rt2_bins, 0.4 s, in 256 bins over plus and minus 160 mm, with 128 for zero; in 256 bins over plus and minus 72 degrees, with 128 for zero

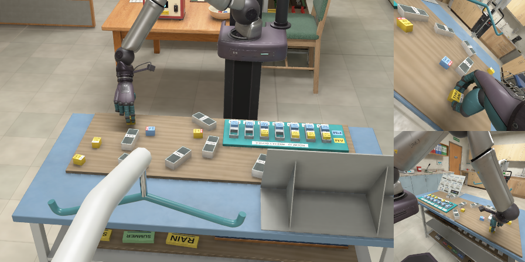R 421 -418 39, 0 0 -100, 99 16 0, 24, tips 15 26 124, 24 64 126, 7 65 125, -10 41 66, -21 40 59. Base. Camera 1992 23 1037, -83 -10 -55, -11 99 0

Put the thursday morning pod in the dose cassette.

0 128 128 139 128 128 128 236 129 135 126 127 126 127 128 127 127 128 128 125 128 128 126 128 128 128
